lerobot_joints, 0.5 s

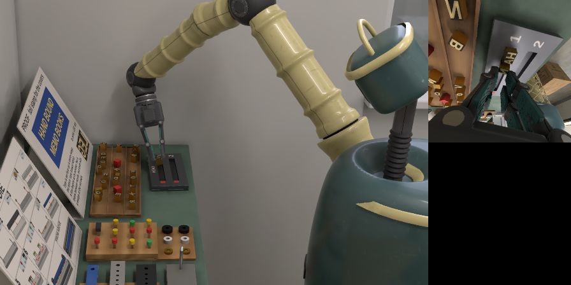R joints 141 16 -23 91 13 -76 39, 661 -477 57, -33 38 -86, -92 -32 21, 16. Torso joints 444. Base. Camera 214 1326 997, 14 -89 -43, -98 -18 5
{"j1.pos": 141.1, "j2.pos": 16.1, "j3.pos": -22.7, "j4.pos": 91.2, "j5.pos": 13.5, "j6.pos": -76.2, "j7.pos": 39.1, "grip.pos": 14, "t1.pos": 443.7, "forward.pos": 0.0, "left.pos": 0.0, "turn_left.pos": 0.0}

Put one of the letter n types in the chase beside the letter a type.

{"j1.pos": 144.9, "j2.pos": 19.7, "j3.pos": -22.2, "j4.pos": 95.4, "j5.pos": 15.0, "j6.pos": -68.7, "j7.pos": 34.4, "grip.pos": 0, "t1.pos": 443.6, "forward.pos": 0.0, "left.pos": 0.0, "turn_left.pos": 0.0}
